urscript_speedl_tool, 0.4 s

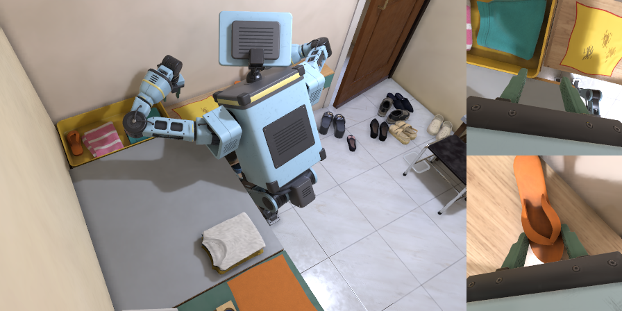R 188 1536 1708, -36 93 4, 10 0 100, 53. L -253 1239 1270, -12 99 8, 87 7 48, 56. Base. Camera 1754, 3 80 60, 100 -4 0

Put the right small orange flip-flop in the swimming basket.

speedl(in_tool([0.039, -0.036, -0.095, 0.06, 0.00, -0.14]), a=5) # right
rq_move(146) # right
speedl(in_tool([0.000, 0.000, 0.000, 0.00, 0.00, 0.00]), a=5) # left
rq_move(125) # left
set_base([0.000, 0.000, 0.000])
